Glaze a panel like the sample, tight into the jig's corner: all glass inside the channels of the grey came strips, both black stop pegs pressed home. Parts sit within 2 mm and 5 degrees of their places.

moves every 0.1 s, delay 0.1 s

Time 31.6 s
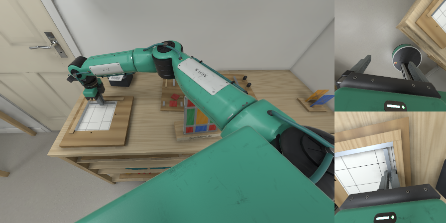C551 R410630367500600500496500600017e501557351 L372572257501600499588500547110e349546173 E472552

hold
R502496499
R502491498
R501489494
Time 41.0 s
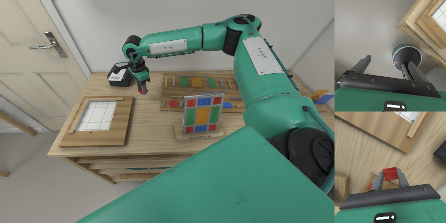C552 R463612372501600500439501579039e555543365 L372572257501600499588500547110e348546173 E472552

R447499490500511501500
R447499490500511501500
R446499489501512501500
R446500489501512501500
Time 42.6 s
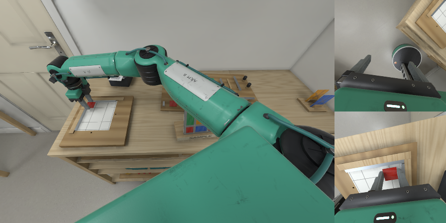C551 R397625360500600500497500600039e489557342 L372572257501600499588500547110e349545173 E472552

hold
R502499500
R503498500
hold
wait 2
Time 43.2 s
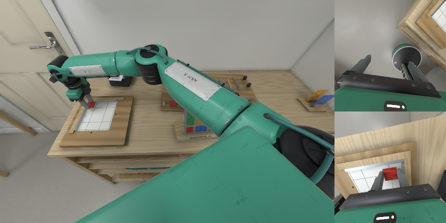C551 R397625360500600500497500600039e489556343 L372572257501600499588500547110e349545173 E472552

R501506499499500501500
R501512499
R501512499
R499507499
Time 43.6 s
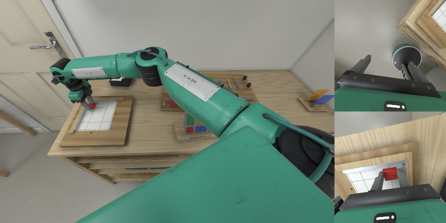C551 R397628360500600499497501600039e489558343 L372572257501600499588500547110e349546173 E472552

R497503499
R496500499
hold
R500499499
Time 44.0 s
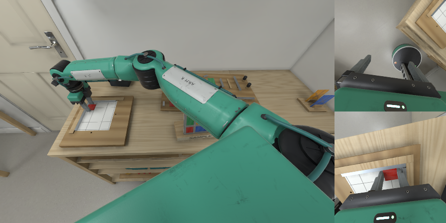C551 R396630360500600500497500600039e487560341 L372572257501600499588500547110e349546173 E472552

hold
hold
R502499500500500500510
R502499500500500500506
hold
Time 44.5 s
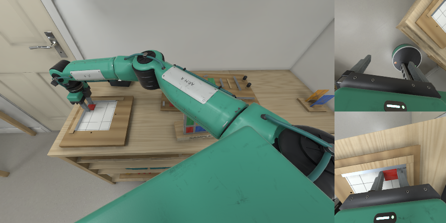C551 R395630360500600500496500600046e487560341 L372572257501600499588500547110e349546173 E472552

hold
hold
R501499499
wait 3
R502488500
R504477500
R513472500
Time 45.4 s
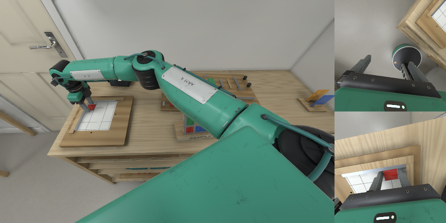C551 R395629360500600500496500600045e487559341 L372572257501600499588500547110e349545173 E472552

R524474501500501500500e524479518
R537475503
R547476503500501500500
R555481504500501500500
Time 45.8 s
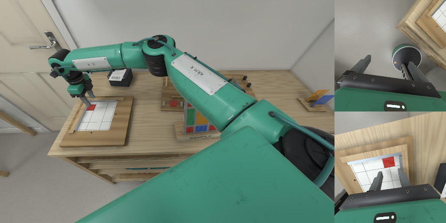C551 R404618360499600500497500600045e497550349 L372572257501600499588500547110e349545173 E472552

R558488504
R560494504499501500500
R560498503
R560499503499502499500
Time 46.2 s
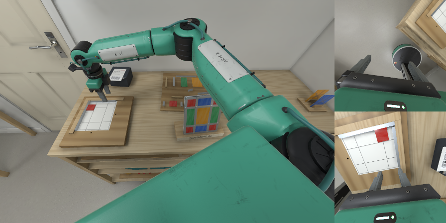C551 R427613362499600501499499600045e521544360 L372572257501600499588500547110e349546173 E472552

R560500504
R560500504
R560500504e555495503
R560500504500501500500
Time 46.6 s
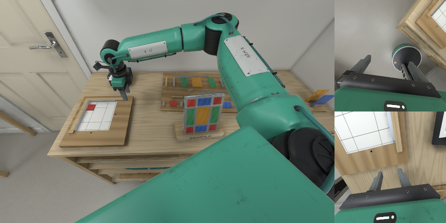C551 R451613364499600500500500600045e544542365 L372572257501600499588500547110e348546173 E472552

R560501504
R560506504499502499500
R557510504
R549513503
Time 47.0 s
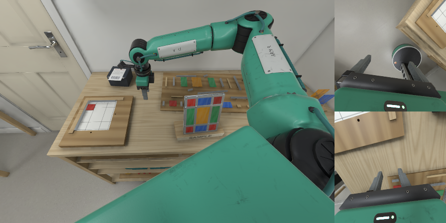C551 R478614367499600500502500600045e574542363 L372571257501600499588500547110e348546173 E472552

R540513502500501500500
R528510501e522504494
R518506501500501500500e512501496
hold
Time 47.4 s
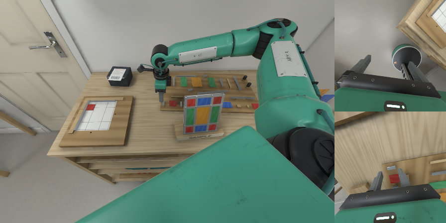C552 R492620368499600500504500600045e585545360 L372572257501600499588500547110e348546173 E472552

R504501500
hold
hold
hold
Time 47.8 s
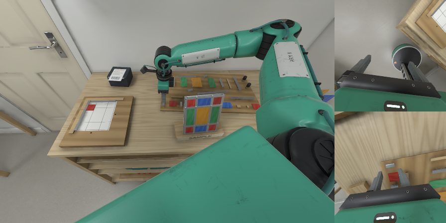C551 R494620368499600500504500600045e586545359 L372572257501600499588500547110e348546173 E472552

hold
R500500499
hold
R500500499
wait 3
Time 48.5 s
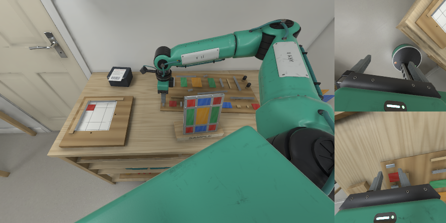C551 R494620368499600500504500600045e585545359 L372572257501600499588500547110e348546173 E472552

R501508500500500500497
R501518500500499499500
R501522500
R501519500
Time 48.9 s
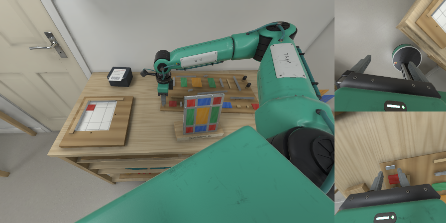C551 R494626368500600500503500600042e584548360 L372572257501600499588500547110e348546173 E472552

R501515499
R501512499
R501506499
hold
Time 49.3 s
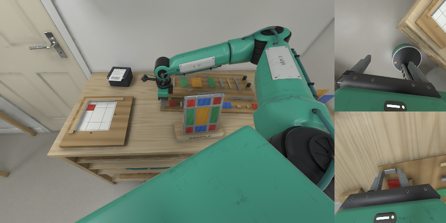C551 R494631368500600500503500600042e583550361 L372572257501600499588500547110e348546173 E472552

hold
R501499499500499500482
hold
hold
hold
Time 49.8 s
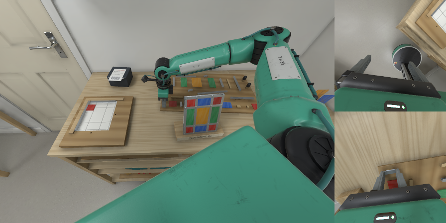C551 R494631368500600500502500600031e583550361 L372572257501600499588500547110e348546173 E472552

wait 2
R501489500500500500490
R499478500
R492472499e494486501
R483472498
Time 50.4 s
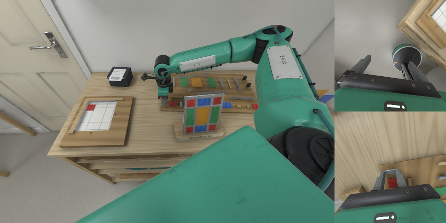C551 R493626368500600500502500600031e583547360 L372572257501600499588500547110e348546173 E472552

R470472497
R459473496500499500500
R452479495
R448487495501499501500e449493507
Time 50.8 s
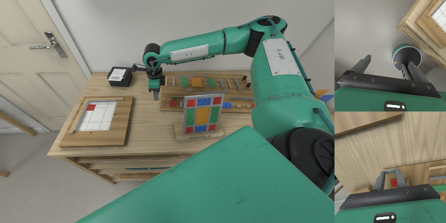C551 R482616367501600499502501600031e574543363 L372572257501600499588500547110e348546173 E472552

R446494495e446496505
R445497495e444498502
R446499495500499500500
R446499495
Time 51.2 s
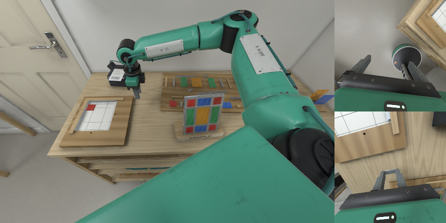C551 R459612365500600500501500600031e552541365 L372572257501600499588500547110e348546173 E472552

R446499496500499501500
R446500495
R446502495501499501500
R446504495
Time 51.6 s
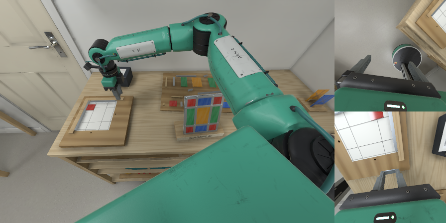C551 R436612363501600499499501600031e529542362 L372571257501600499588500547110e348546173 E472552

R449512496
R453519496500499501500
R462523497
R471522498501499501500
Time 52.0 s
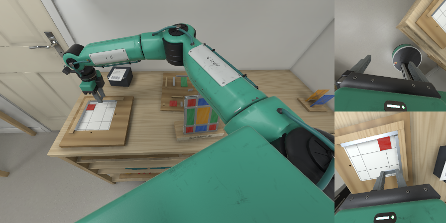C551 R414617361501600499498501600031e507548354 L372571257501600499588500547110e349546173 E472552

R482517499
R490510499501499501500
R497504500
R500501500
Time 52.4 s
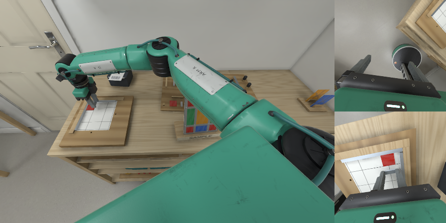C551 R405624360500600500497500600031e497554349 L372571257501600499588500547110e349545173 E472552

R501499500500500500500
hold
hold
R502499500
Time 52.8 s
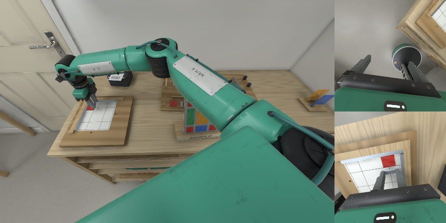C551 R404624360500600500496500600031e497554349 L372571257501600499588500547110e349545173 E472552

hold
hold
R503499500
hold
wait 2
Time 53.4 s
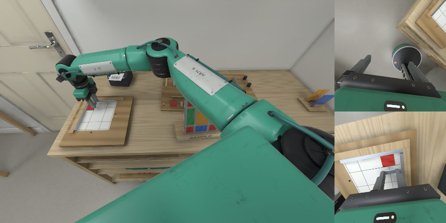C551 R405625360500600500497500600031e497554349 L372571257501600499588500547110e349545173 E472552

R501503499
R501507499
R501509499
R501508500
R501507500
